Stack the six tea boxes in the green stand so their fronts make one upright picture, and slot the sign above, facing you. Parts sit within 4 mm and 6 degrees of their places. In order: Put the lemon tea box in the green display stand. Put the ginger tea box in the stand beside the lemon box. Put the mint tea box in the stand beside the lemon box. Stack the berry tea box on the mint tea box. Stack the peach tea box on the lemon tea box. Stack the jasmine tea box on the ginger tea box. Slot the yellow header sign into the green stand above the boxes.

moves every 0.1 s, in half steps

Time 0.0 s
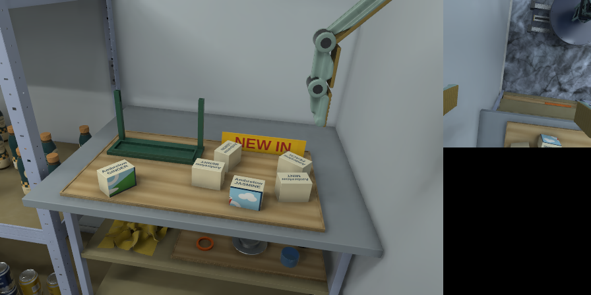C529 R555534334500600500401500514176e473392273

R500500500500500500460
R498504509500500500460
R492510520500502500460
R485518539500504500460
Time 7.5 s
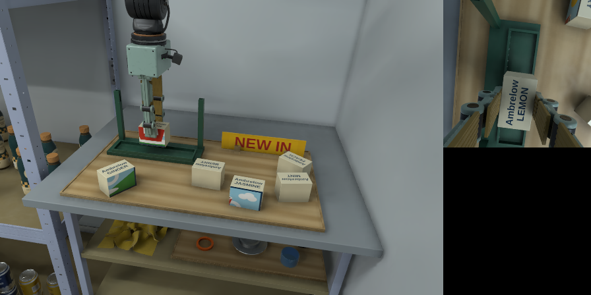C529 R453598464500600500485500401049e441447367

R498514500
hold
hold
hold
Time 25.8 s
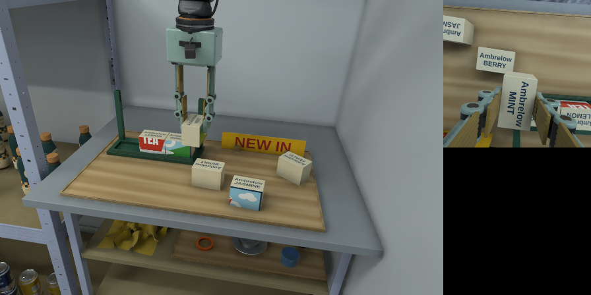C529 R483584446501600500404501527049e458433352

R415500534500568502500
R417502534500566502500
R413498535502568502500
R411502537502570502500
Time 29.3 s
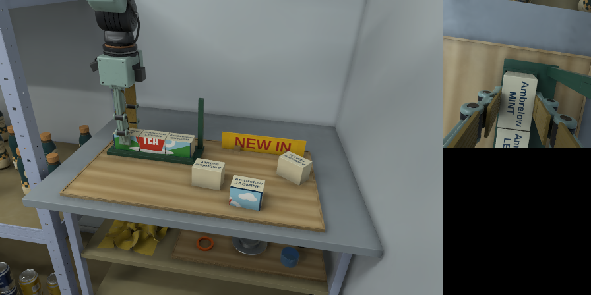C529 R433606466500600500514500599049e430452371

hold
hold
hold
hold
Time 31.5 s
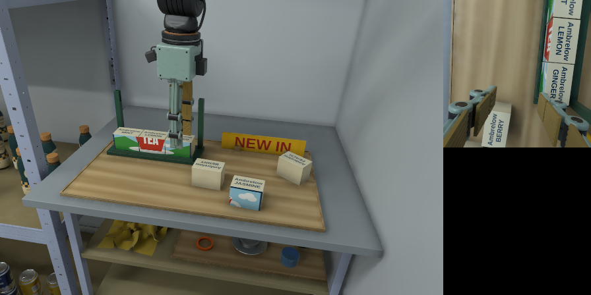C529 R477592441499600501519499598071e455432352

R582524452498504498500
R571522458
R560520464499502496500
R544512473
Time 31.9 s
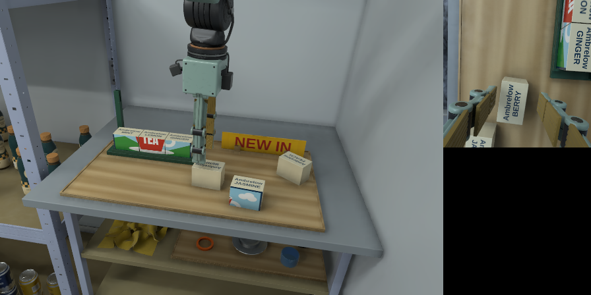C529 R493597431499600501521499598071e464432349

R531508482
R517506491
hold
hold
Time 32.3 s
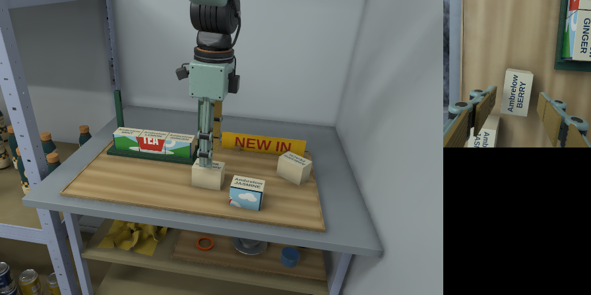C529 R496598429500600501521499598071e467432348

hold
R498506500
R498514498
R498526498
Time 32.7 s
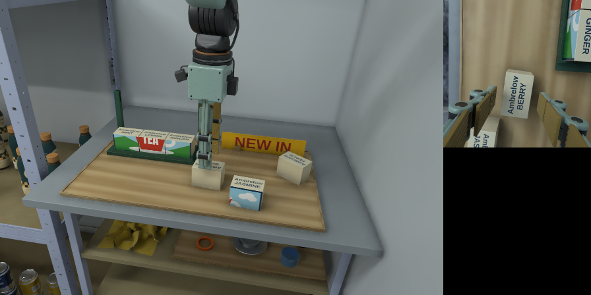C529 R496600429500600500521500598071e466433349

R500534500
R500538502
R500536500
R500528500
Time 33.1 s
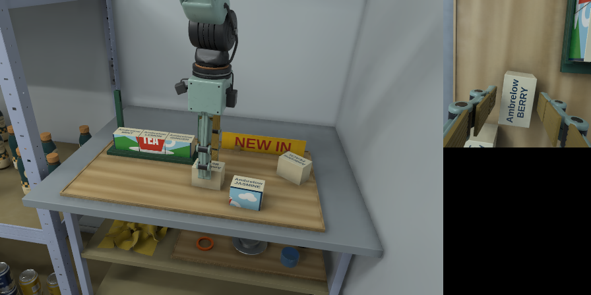C529 R496607429500600500521500598071e467437352

R500518500
R500510500
hold
hold
R500500500500500500477
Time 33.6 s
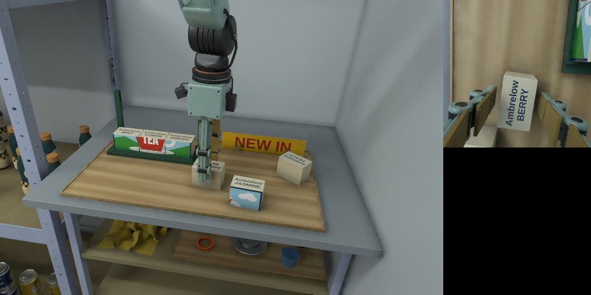C529 R496609429500600500521500598071e468438354

hold
hold
hold
hold
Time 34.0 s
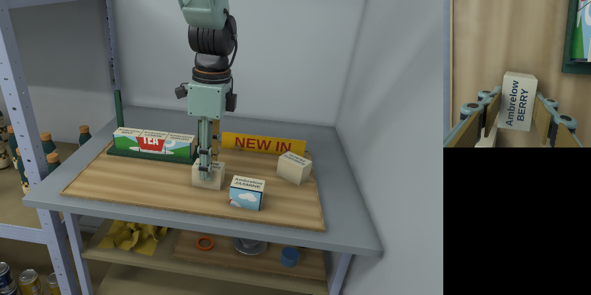C529 R496609429500600500521500598049e468438354

hold
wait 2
R498486500500498500500
R494470503500492500500
R489450506500482500500
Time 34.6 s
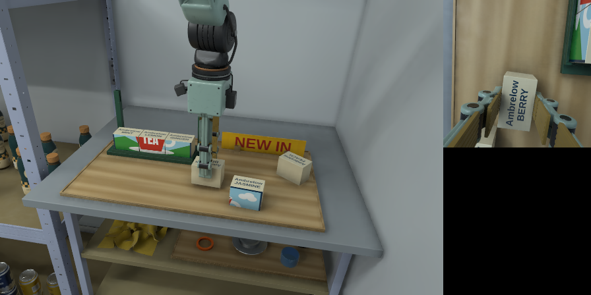C529 R495606429500600500519500598049e467437352

R484436511500472500500
R476422513498458500500
R470420516498446500500
R465434521498436500500
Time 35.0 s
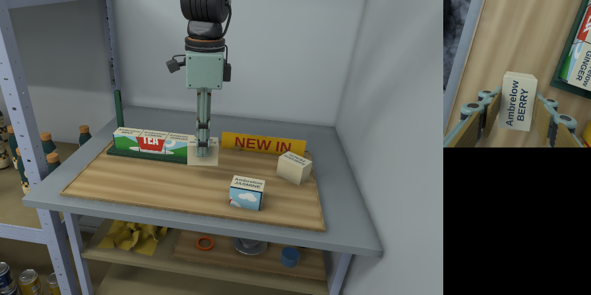C529 R491591432500600500489500599049e462429347

R460450524498428500500
R453472529498424500500
R445486533500424502500
R443498533500426502500
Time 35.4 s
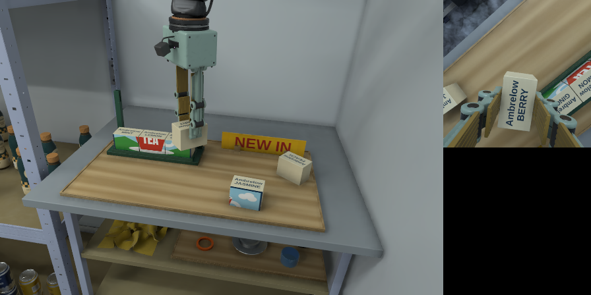C529 R482584437501600500444501583049e455428347

R441500534500426500500
R440500536500426500500
R442500535500426502500
R444500535500426502500
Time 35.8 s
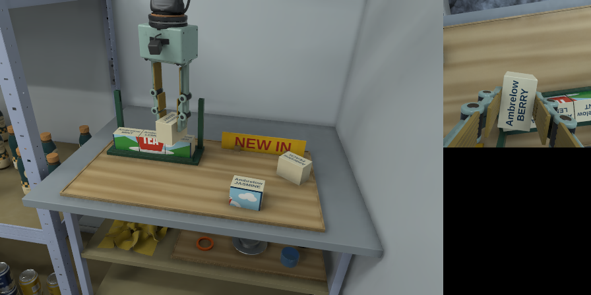C529 R468583445501600499406501534049e448430352

R441502534500426502500
R439502534500426502500
R440500536500426502500
R442498535502426502500
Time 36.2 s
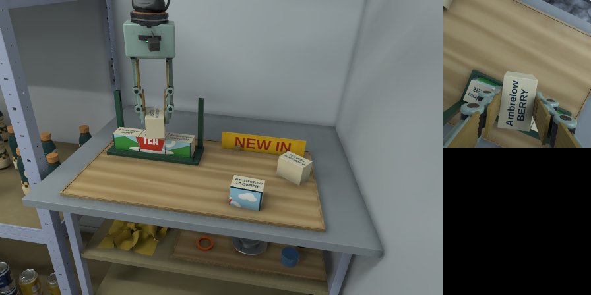C529 R457584452501600499401500485049e441434356

R441500534502426502500
R445500533502426502500
R447500532500426502500
R452500527500426502500
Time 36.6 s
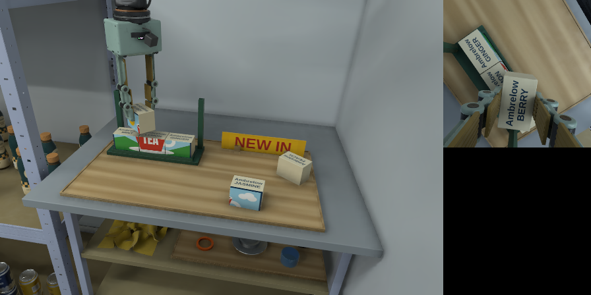C529 R445584459501600499424500435049e435438360

R458500524500426502500
R465502521502436502500
R471502518502446502500
R476504513502458502500
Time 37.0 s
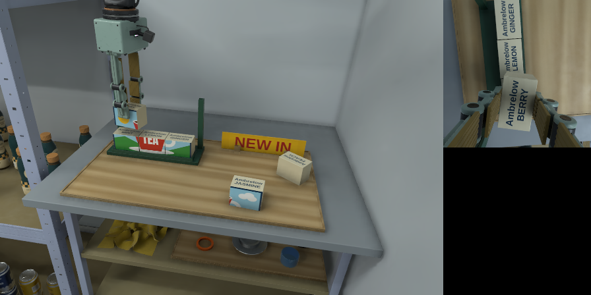C529 R436584465500600499470499405049e431441363

R481512510502470502500
R491522506500482502500
R496522503500492500500
R498516502
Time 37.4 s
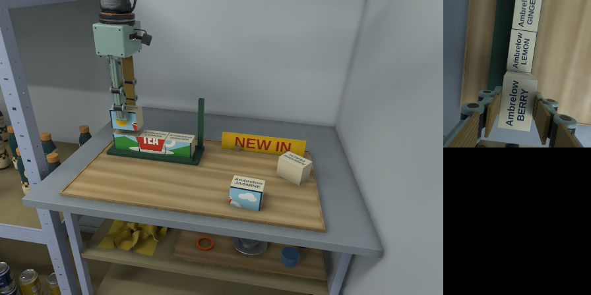C529 R433588466500600499486499401049e429443365

hold
R500498500502500502500
hold
R502500500500500500500
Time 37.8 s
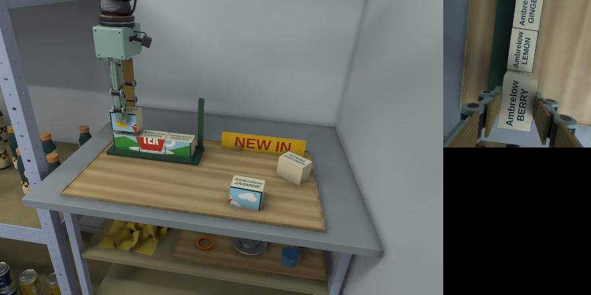C529 R433588466500600500486500401049e429443365

R500500500
hold
R500502500
R502506502
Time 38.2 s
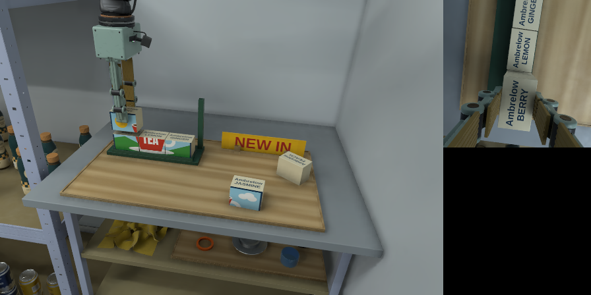C529 R433588466500600500486500401049e429443365

R502512502
R502512500
R500512500
R500508500
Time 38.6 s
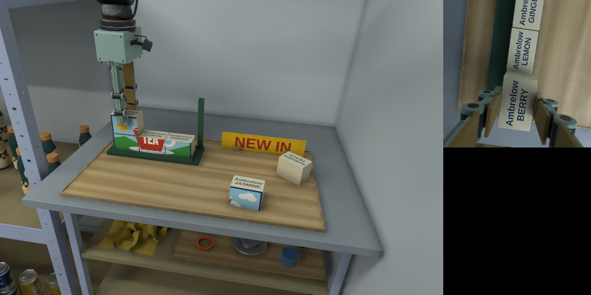C529 R433591466500600500486500401049e429444366

hold
hold
R500500500498500500521
hold
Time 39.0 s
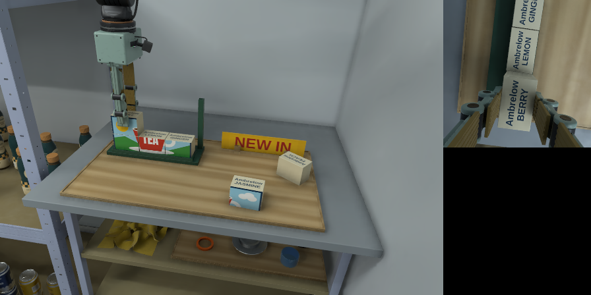C529 R433591466500600499486499401049e429445366

R500502502500500500500
hold
hold
hold
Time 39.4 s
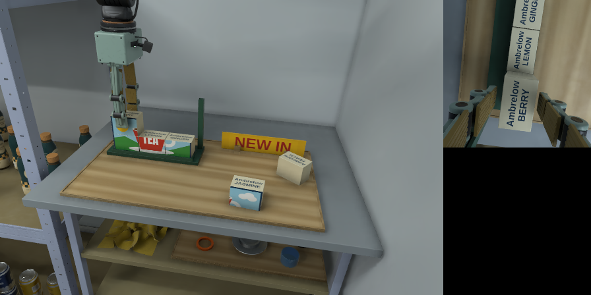C529 R433592467500600499486499401070e430445367

hold
R500486500
R502472498
R511454494
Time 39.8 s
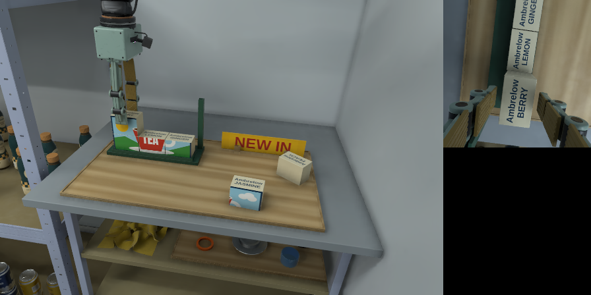C529 R433588466500600499486499401070e429444366

R527446491500502500500
R546448485500506500500
R563460478500508500500
R582478472498510500500
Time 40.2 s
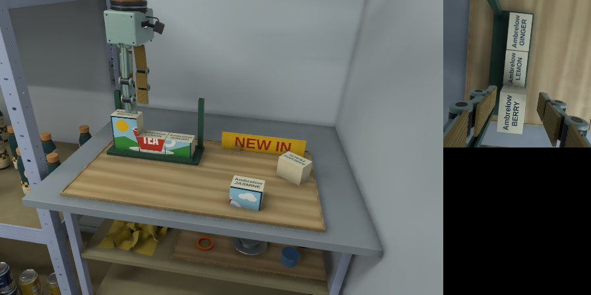C529 R444578462500600500482500402070e434437360

R596492472498510500500
R604498470500512500500
R604500468500516500500
R606498470500518498500
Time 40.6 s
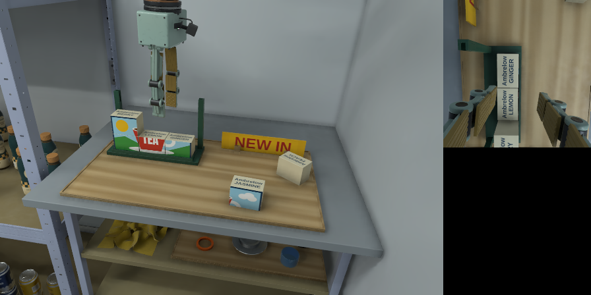C529 R467577456499600501472500404070e446434355

R607502474498518498500
R607502476500518498500
R608504478500518498500
R606508478499516496500
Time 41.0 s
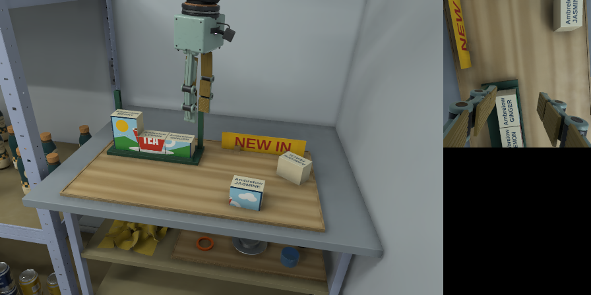C529 R490578451499600500459500409070e459434353

R606514480499518496500
R606522480500518498500
R606526482500518498500
R607530484500518498500
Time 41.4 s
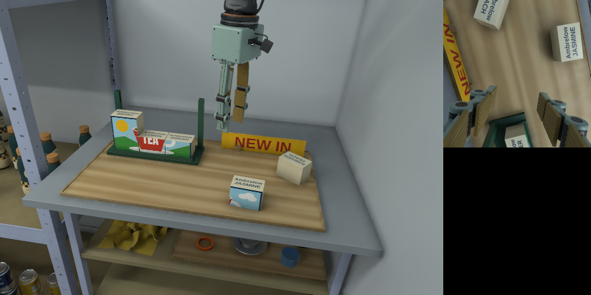C529 R513582446499600500447499415070e472438352

R605534486499516496500
R604540489501516496500
R602540489502516498500
R604538491502514498500
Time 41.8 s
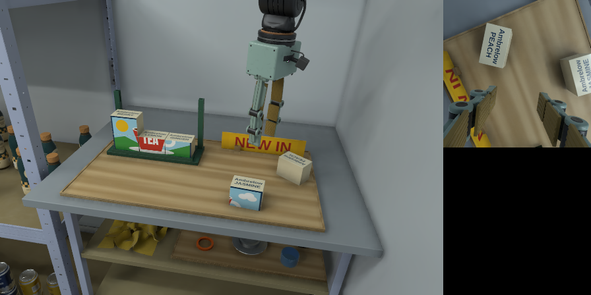C529 R535590444499600500437499422070e485447353

R602536493500512498500
R593530495501510496500
R578524495501508496500
R556518495501506496500
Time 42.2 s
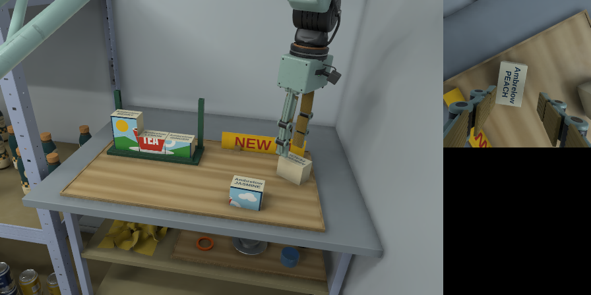C529 R552596442499600500432499426070e498457354

R539512501
R518506501502502498500
hold
hold
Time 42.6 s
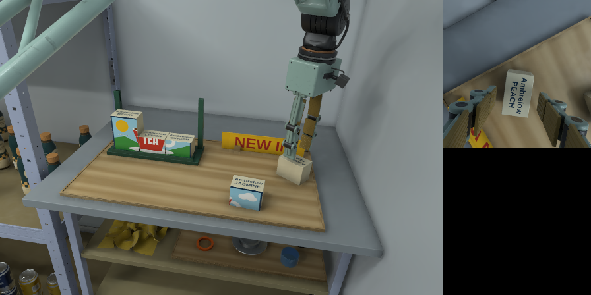C529 R557598442499600500431500428070e501460354

hold
R498500500500500498500
R500502500
R500508500
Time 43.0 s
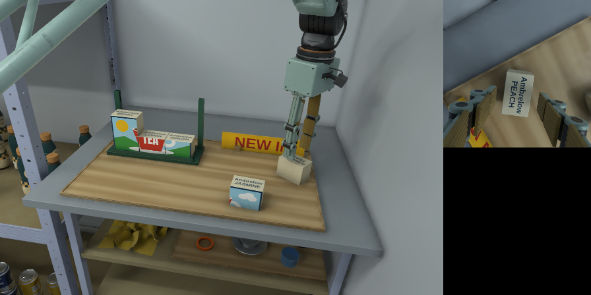C529 R557598442500600500431500428070e500459354

R500516500
R498526500
R500532502
R500536502
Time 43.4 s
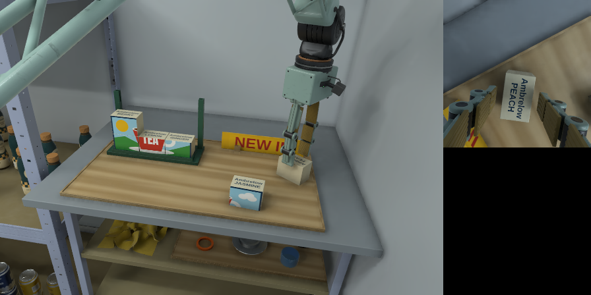C529 R557603442500600500431500428070e501462355

R500536500
R500528498
R500520500
R500508500
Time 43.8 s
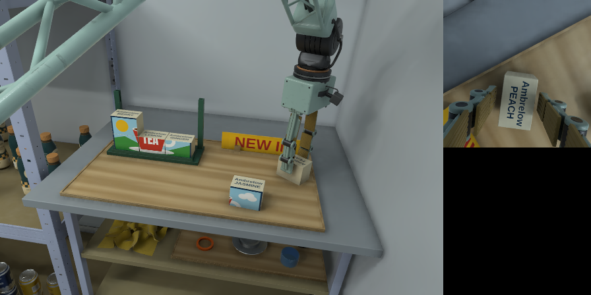C529 R557609443500600500431500428070e502465357

hold
hold
R500500500500500500478
hold
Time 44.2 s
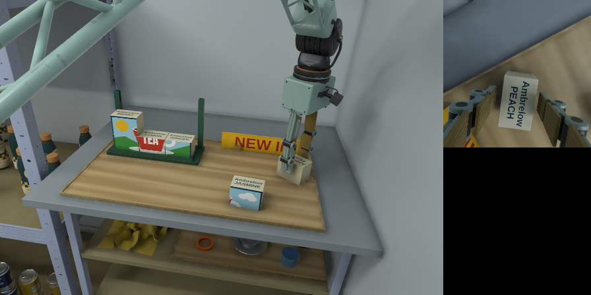C529 R557609443500600500431500428070e502465357

hold
hold
hold
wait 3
R496488501500502500500
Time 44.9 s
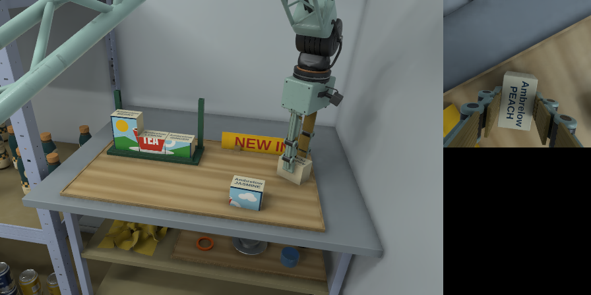C529 R557609443500600500431500428049e502465357

R488472500500508500500
R473450499500518500500
R459438500500526500500
R442426503500536500500
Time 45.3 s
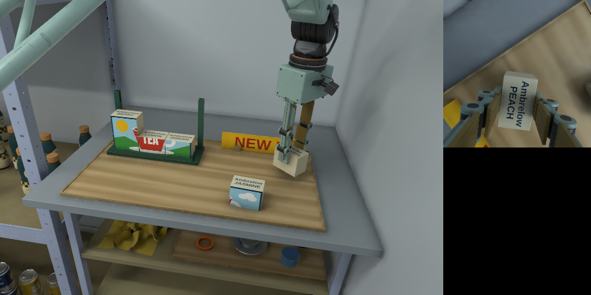C529 R553602442500600500425500434049e497457354

R428426506498546500500
R416434508498556500500
R408448507498564502500
R402464508498568502500
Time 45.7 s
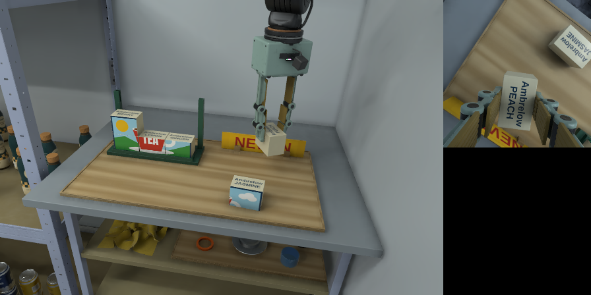C529 R535586444501600501404501472049e485445351

R402478510498568502500
R403492514498568502500
R403498514499570504500
R404500518499570504500
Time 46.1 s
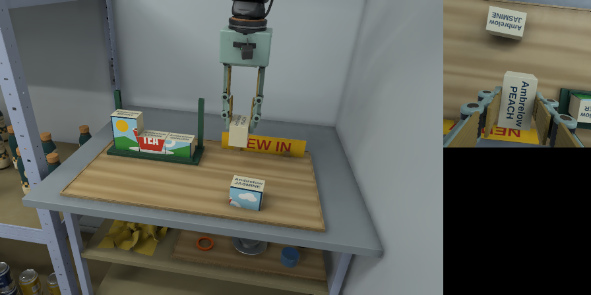C529 R514583447501600500403501524049e473439352

R404500518498568502500
R404500520498568502500
R404500522500570502500
R405500524500570502500
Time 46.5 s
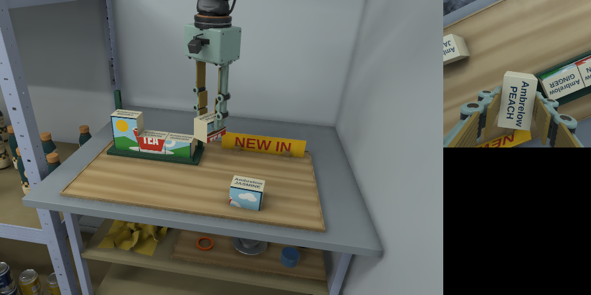C529 R493583451501600500428501569049e462437355

R403500526500568502500
R406500530500568502500
R404500530501568504500
R410500529501564504500
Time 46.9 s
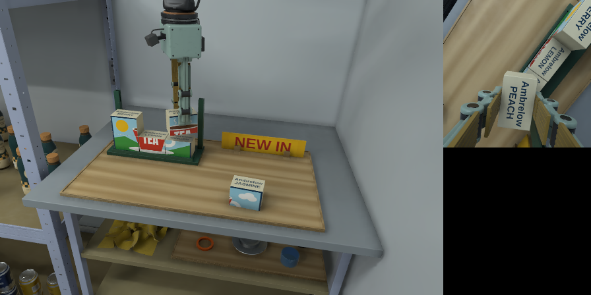C529 R472583457501600499471501596049e451438358

R418500530500558502500
R430502526500548502500
R447512520502536502500
R466518515502524502500
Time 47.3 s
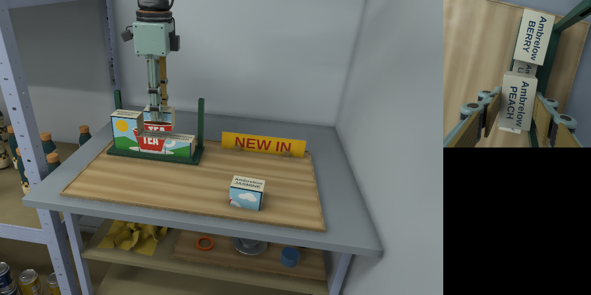C529 R457584462501600499508501600049e442441362

R483520507500512502500
R494518503500506502500
R500510500
R500502500
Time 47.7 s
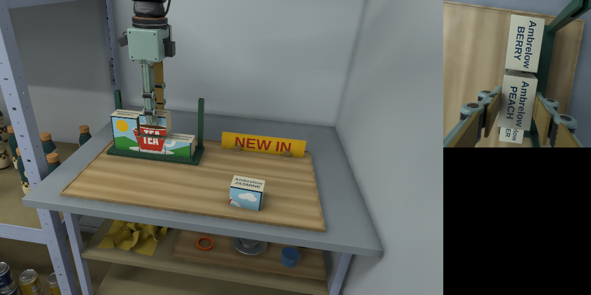C529 R455588463500600499514501599049e441443364

hold
hold
R498502500
R496504501
R494506501
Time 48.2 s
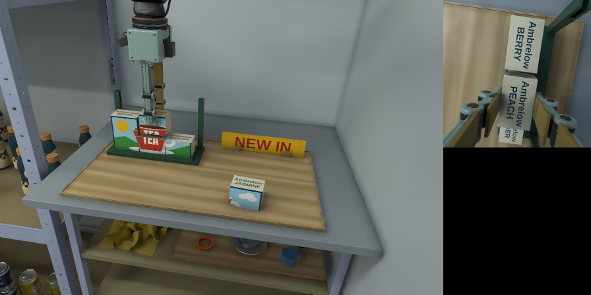C529 R454588464500600499514501599049e441443364

R494508501
R494510501
R494510501500498502500
R496508499
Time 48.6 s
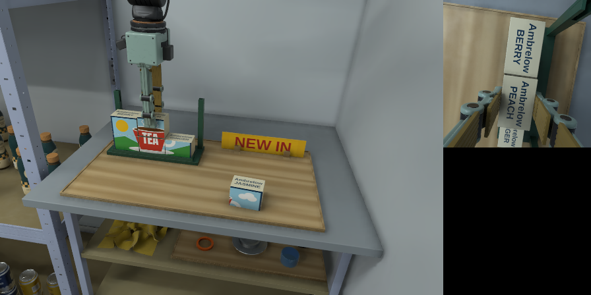C529 R453590464500600499514501599049e441444365

R500506500
hold
hold
hold
